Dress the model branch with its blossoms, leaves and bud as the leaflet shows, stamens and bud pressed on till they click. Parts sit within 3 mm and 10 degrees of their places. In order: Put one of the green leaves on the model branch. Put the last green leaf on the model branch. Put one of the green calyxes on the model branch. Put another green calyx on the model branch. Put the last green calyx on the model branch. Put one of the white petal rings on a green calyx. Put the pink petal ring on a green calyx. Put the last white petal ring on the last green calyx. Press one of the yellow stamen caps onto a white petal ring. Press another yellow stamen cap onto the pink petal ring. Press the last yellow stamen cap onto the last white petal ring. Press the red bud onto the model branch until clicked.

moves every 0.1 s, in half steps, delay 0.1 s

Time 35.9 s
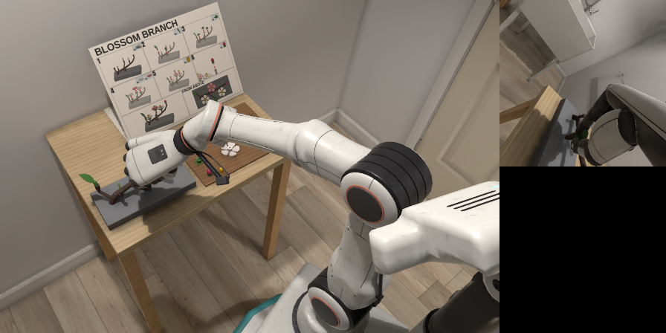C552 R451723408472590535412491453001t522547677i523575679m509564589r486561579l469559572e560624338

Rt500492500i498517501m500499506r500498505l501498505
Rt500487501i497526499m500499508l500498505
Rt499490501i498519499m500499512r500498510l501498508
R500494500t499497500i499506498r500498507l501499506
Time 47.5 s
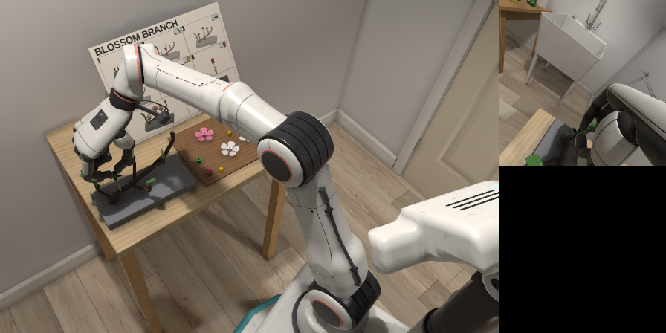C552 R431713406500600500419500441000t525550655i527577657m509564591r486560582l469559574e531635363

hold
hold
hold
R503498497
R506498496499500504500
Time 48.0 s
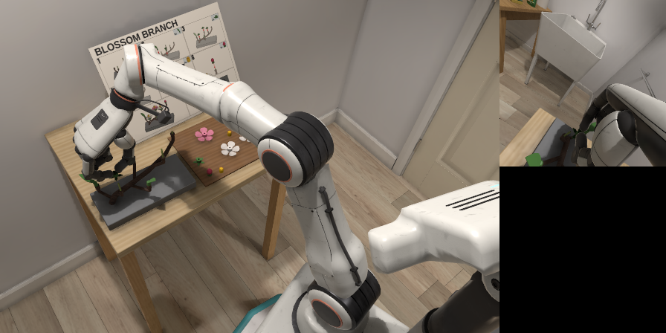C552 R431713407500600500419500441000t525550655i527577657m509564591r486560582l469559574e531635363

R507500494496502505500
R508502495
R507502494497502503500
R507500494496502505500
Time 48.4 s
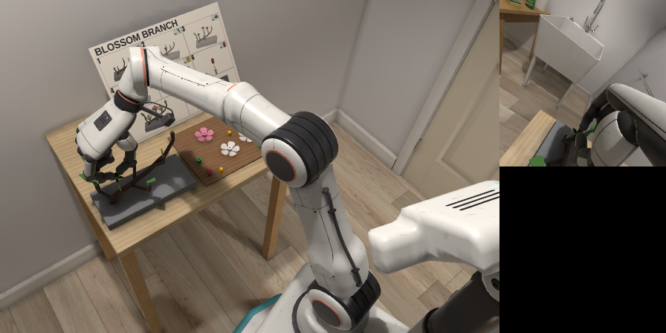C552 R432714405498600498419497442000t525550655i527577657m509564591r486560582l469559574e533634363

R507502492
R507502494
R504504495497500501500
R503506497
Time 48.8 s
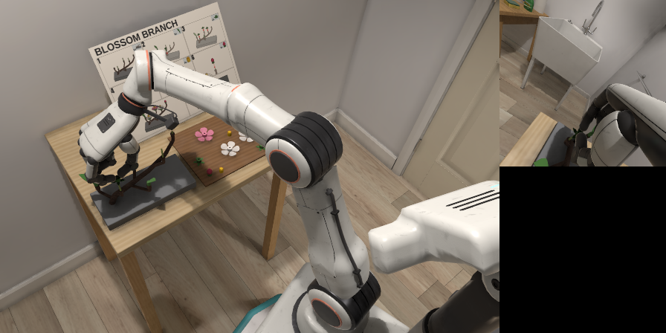C552 R433715404496600496418494443000t525550655i527577657m509564591r486560582l469559574e534633362

R503506499500500500500
R501504498
R501502498
R501502498
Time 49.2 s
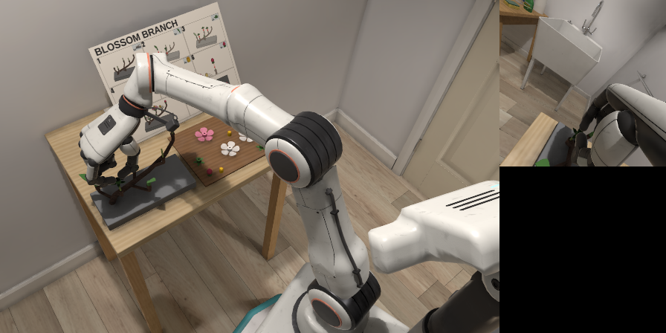C552 R433716403496600495418494443000t525550655i527577657m509564591r486560582l469559574e534634362

R503502499
R503504499
R502506501
R502508501
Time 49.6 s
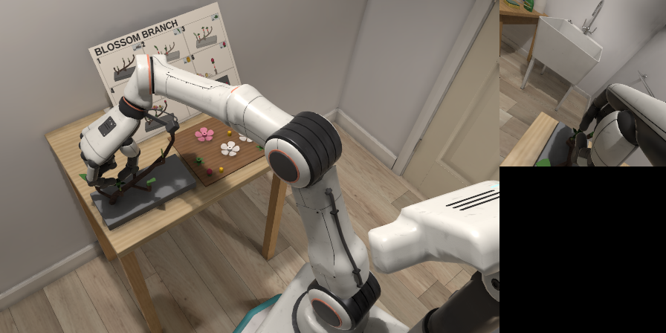C552 R433717403496600496418494443000t525550655i527577657m509564591r486560582l469559574e534634362

R503508499
R503508499
R502508501
R502508501
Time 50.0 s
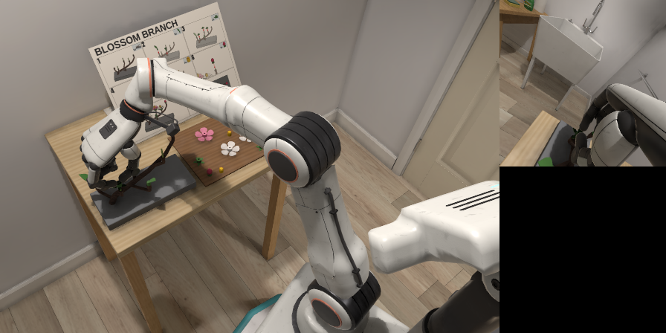C552 R433719403496600495418494443000t525550655i527577657m509564591r486560582l469559574e533634362

R502508501
R503508499
R503508499
R503508499
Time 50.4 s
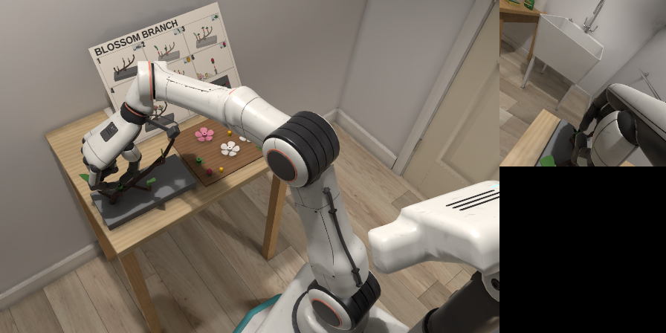C552 R433722403496600495418494443000t525550655i527577657m509564591r486560582l469559574e533634363

R502508501
R502508501
R503508499
R503506499
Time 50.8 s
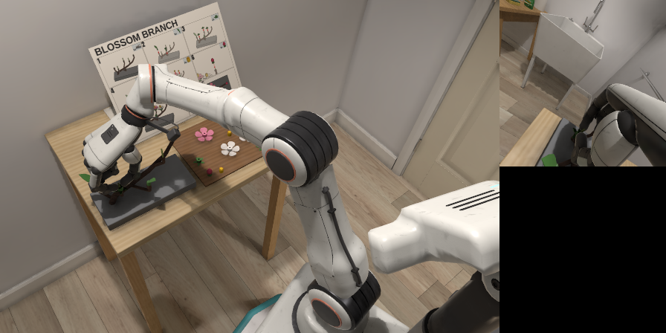C552 R433724404496600495418494443000t525550655i527577657m509564591r486560582l469559574e533634363

hold
hold
hold
Rt500502499i500498499
Rt500500499i500499500
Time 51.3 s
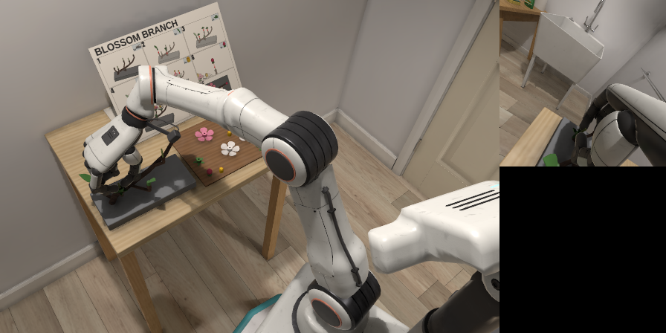C552 R433724403496600495418494443000t525550655i527577657m509564591r486560582l469559574e533635363

Rt500499500i500501500
Rt500498500i500502500
R502496501t500497501i500503500
R502494501t500496500i500503500
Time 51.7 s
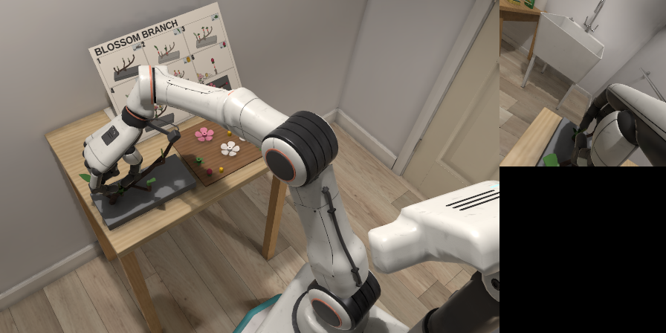C552 R433724404496600496418494443001t525549654i526579657m509564591r486560582l469559574e533635363

R504482500t500492500i499511499m500499506r500499502l501498503
R508468501500502500500t499489501i498514499m500498510r500500505l500498505
R531454503500514500500t499494500i498511499m499499510r500498508
R557444507501528498500t500499500i499504500m499500507r500500505
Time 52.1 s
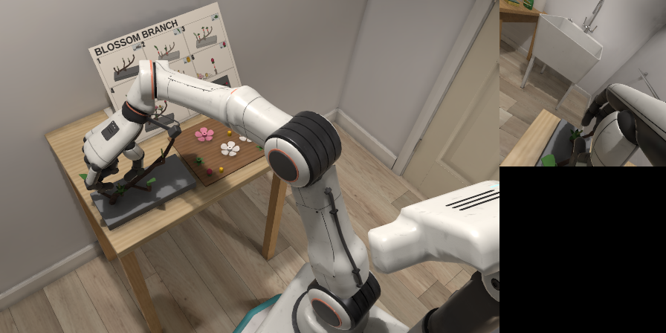C552 R435720404496600496417494444016t524539655i525592657m509562599r486560585l469557578e534634362

R580438509499542497500r500500503l501500502
R595438510500554496500t500501500m500500502r500500503l501500502
R598444514500562496500m500500502l500500502
R595450515500564496500l500500502
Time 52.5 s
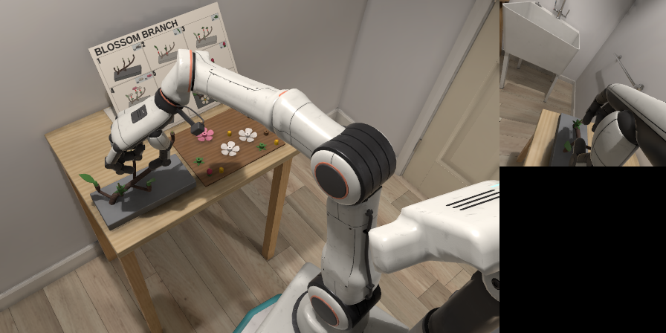C552 R455705407495600496402495483017t524539655i524594657m509562605r486559591l469557581e556625344

R589464519500564496500r500499502l500500502
R588476527500564494500l501500502
R585492535500564494500
R579504541500564494500r500499501l501499501
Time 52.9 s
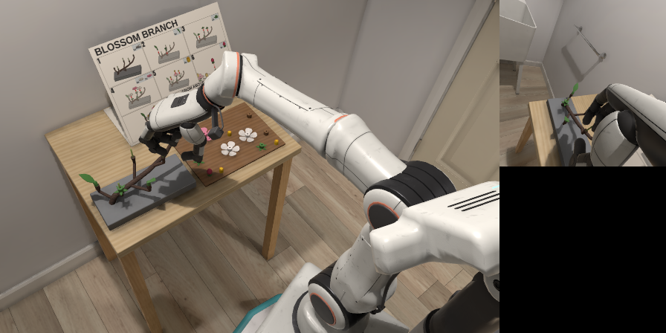C552 R472700411496600497404497527017t524539655i524594657m509562605r486558593l469556583e567624330

R572516542500564494500l500499501
R568524547500564494500l500499501
R561532547503560493500
R555536547503558493500
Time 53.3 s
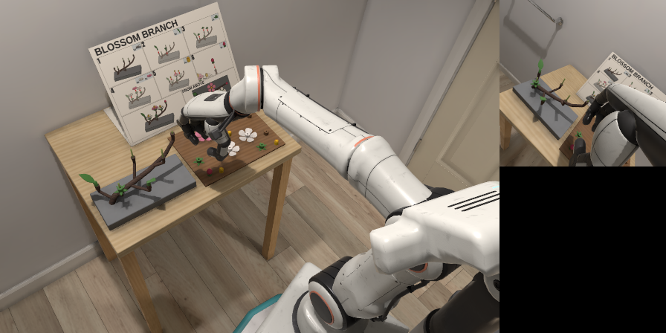C552 R488704421496600496428500569017t524539655i524594657m509562605r486557594l469555584e573625320

R549538546502558494500
R546538548502558494500
R546540548505556493500
R549544551505558493500
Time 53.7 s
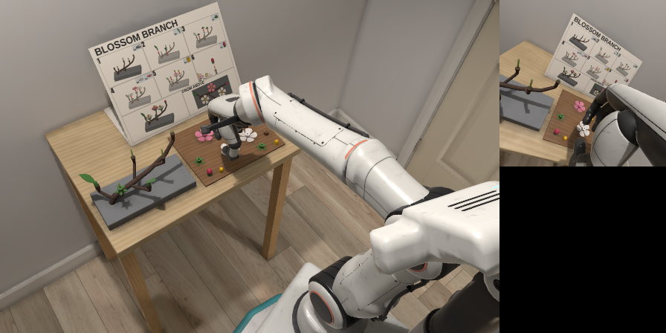C552 R499713431496600497465502594017t524539655i524594657m509562605r486557594l469555584e573625320

R550546553503560493500
R555552558502562494500
R558554561504564495500
R565558566503564493500
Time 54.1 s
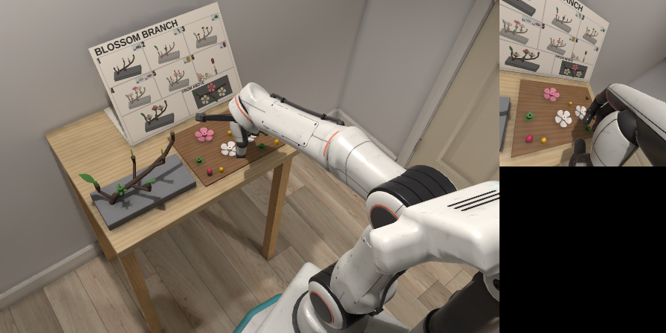C552 R511724443497600498510502599017t524539655i524594657m509562605r486557594l469555584e568624328

R567562566503562493500
R559560559504552495500
R548552548504540495500
R531540531501524496500
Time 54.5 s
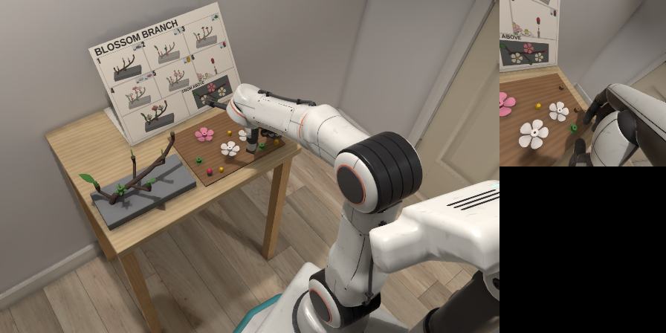C552 R524736456498600499551502586017t524539655i524594657m509562605r486557594l469555584e558624344

R515530516501512496500
hold
hold
R501500498
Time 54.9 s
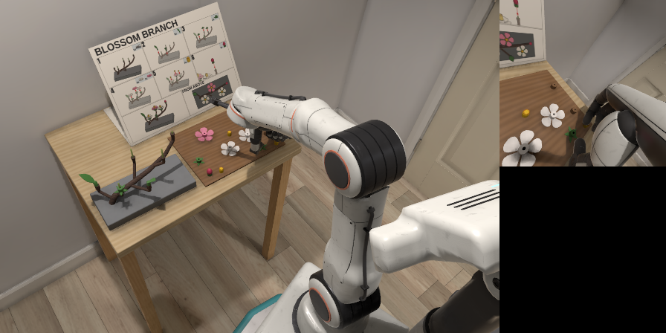C552 R527741460500600500558500582017t524539655i524594657m509562605r486557594l469555584e555626351

hold
hold
hold
R498500499
hold
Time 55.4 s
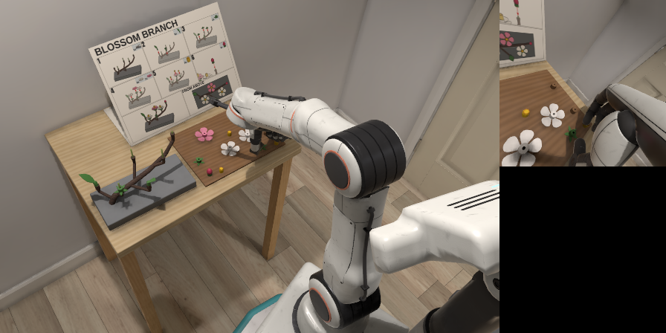C552 R527741460500600500558500582017t524539655i524594657m509562605r486557594l469555584e555626351

hold
R496508505t500501500i500499500
R493516508t500505500i500495500
R493520508
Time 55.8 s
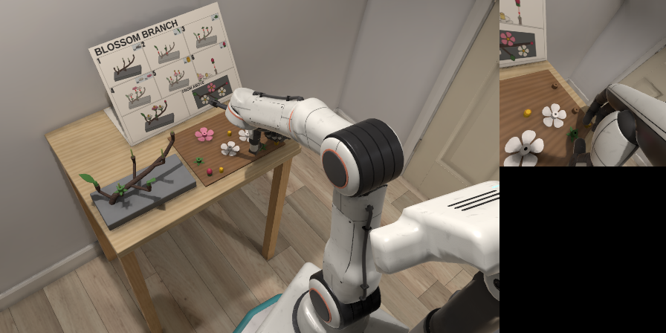C552 R527743460500600500558500582016t524540655i524593657m509562605r486557594l469555584e554626352

R496518505i500495500
R499514502t500502500i501494500
R500508500t500502500
Rt500502500i501494500
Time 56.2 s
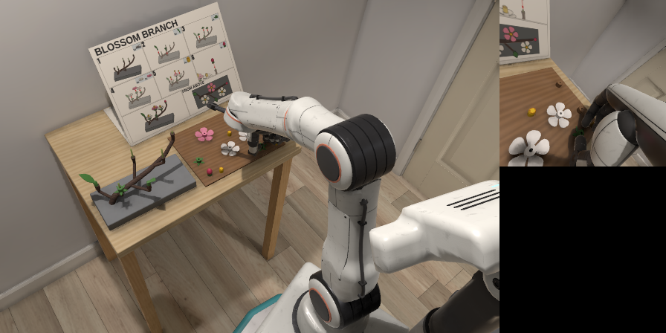C552 R526747461500600500558500582008t524545655i525587657m509562605r486557594l469555584e552627356

Rt500503500i500494500
Rt500504500i500494500
Rt500504499i501494499
Rt500504499i501494499
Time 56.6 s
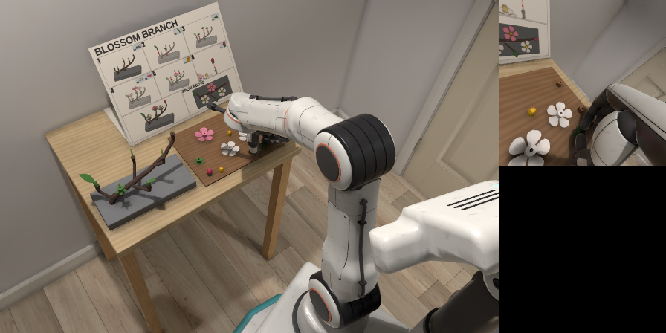C552 R526747461500600500558500582001t524549655i526580658m509562605r486557594l469555584e552627356

Rt500504500i501494500
Rt500500499i500499499
Rt500502498i500497497m500500498r500500497l501501498
Rt501503498m500499495r500500496l501501496
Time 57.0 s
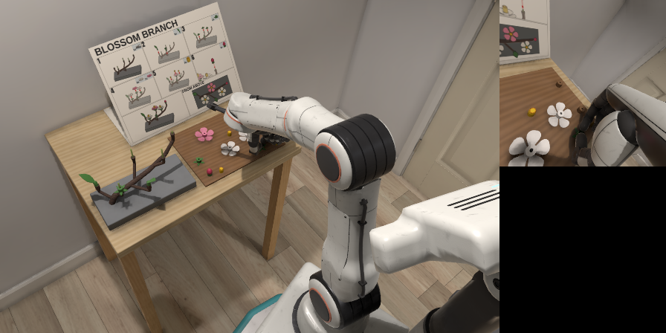C552 R526747461500600500558500582000t524550655i526577657m509562605r486557594l469555584e552627356

Rt501505498i501496498r500500496
R500496500m500500495r500500496l501501496
R500484500m500500495r500500496l501501497
R495468496r500500496l500501497
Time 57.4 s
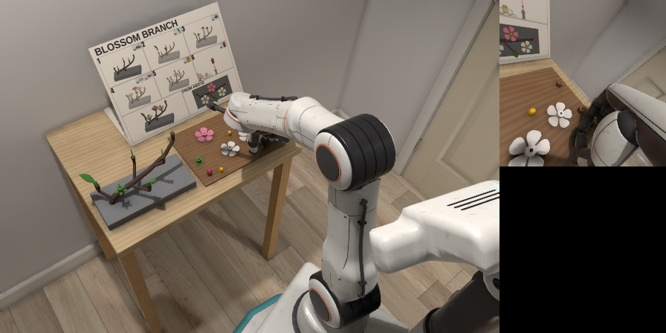C552 R526746461500600500558500582000t524550655i527577657m509561598r486557588l470557579e552627355

R475452486500496500500m500500496r500501496l500501497
R451438477500490500500
R431428467500486500500m500501497r499501497l500501497
R419422460500482500500
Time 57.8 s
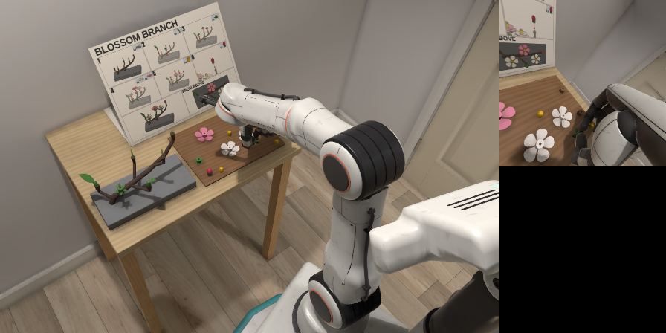C552 R518735458500600501554500584000t524550655i527577657m509561594r486558584l470558576e554626351

R411418457498478499500m500502498r500502498
R408418456497474501500
R408418456497472501500
R410420455497472501500
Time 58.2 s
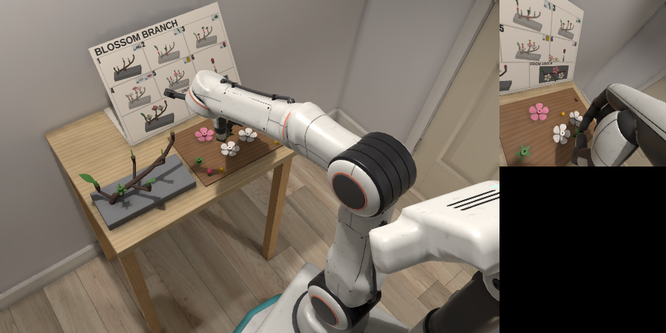C552 R496715448501600501536499593000t524550655i527577657m509563592r486559582l469559574e556624342

R406424455497472501500
R402430454497472501500
R399444451497474501500
R393458448497474501500
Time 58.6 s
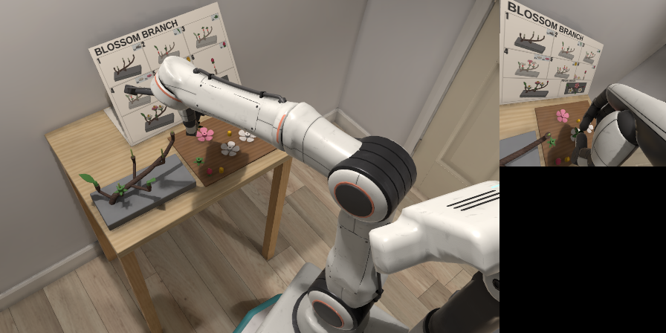C552 R475700437501600501516499599000t524550655i527577657m509563592r486560582l469559574e554624341

R392484448497476501500
R392506448497478503500
R406522455497482501500
R426528465499486502500
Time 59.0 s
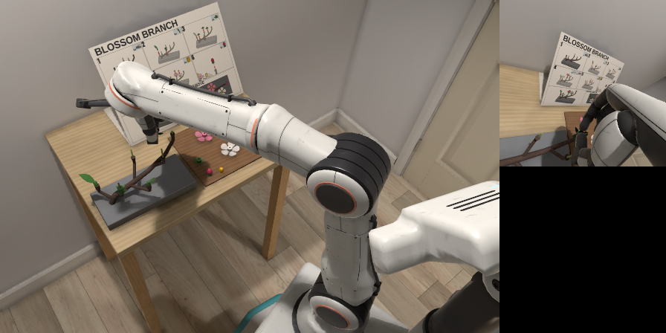C552 R454699428502600500502500600000t524550655i527577657m509563592r486560582l469559574e548626344

R452526475499490504500
R473520486
R489510496
hold
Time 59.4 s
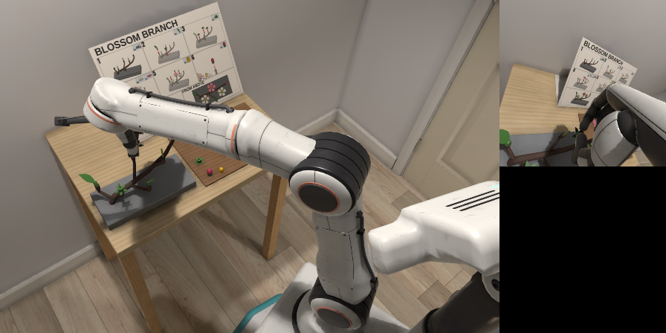C552 R444704423501600500496500600000t524550655i527577657m509563592r486560582l469559574e541627345

hold
hold
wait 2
R504498500
hold
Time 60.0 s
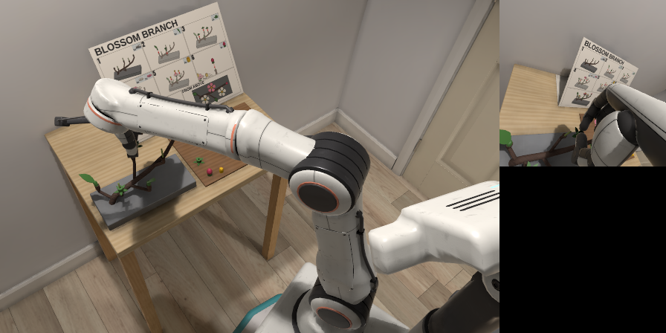C552 R444705423501600500496500600000t524550655i527577657m509563592r486560582l469559574e542627345

hold
hold
R500498500
R497500501500504500500
R493502502497508501500
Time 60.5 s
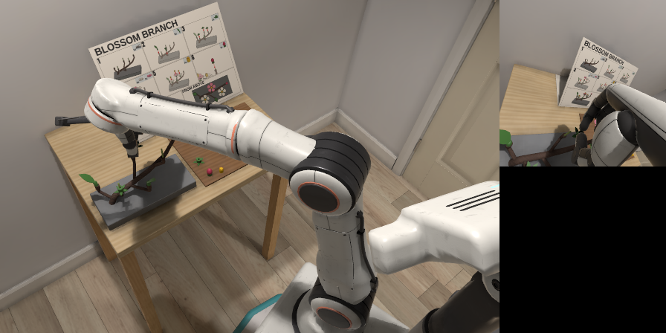C552 R444705423501600500497500600000t524550655i527577657m509563592r486560582l469559574e541627345

R491502501497510501500
R493500502499508502500
R493500502500508500500
R495502502498506499500
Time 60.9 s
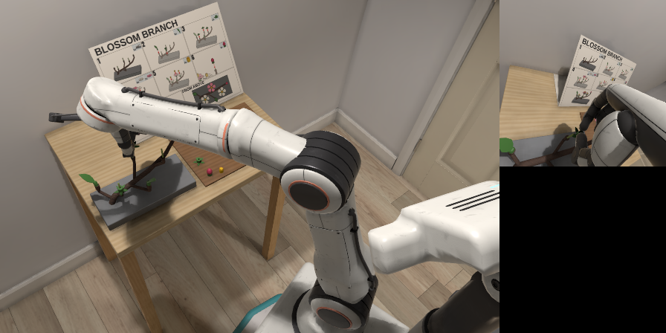C552 R442705423500600498503502600000t524550655i527577657m509563592r486560582l469559574e539628347

R493504502
R496506500500502500500
R498506499
R500504500
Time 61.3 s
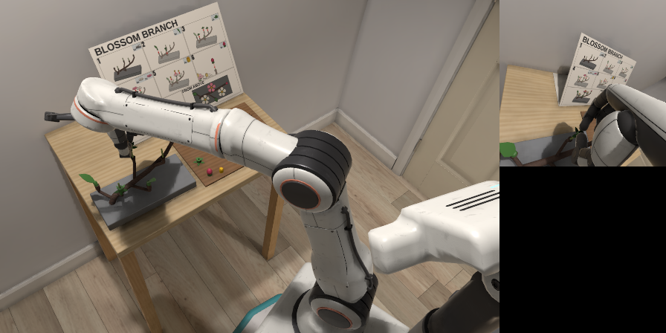C552 R441707424500600498506502600000t524550655i527577657m509563592r486560582l469559574e535629348

R502504501
hold
R504502500
R504502500
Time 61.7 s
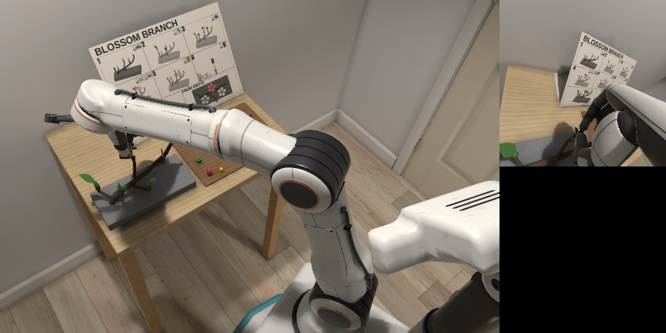C552 R441708424500600498506502600000t524550655i527577657m509563592r486560582l469559574e535630348

R503504499
R503504499
R503508499
R502508501
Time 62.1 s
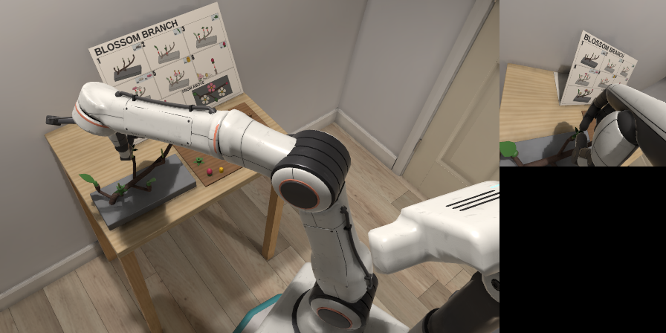C552 R441709424500600498506502600000t524550655i527577657m509563592r486560582l469559574e535630348

R502508501
R502508501
R503508499
R503508499
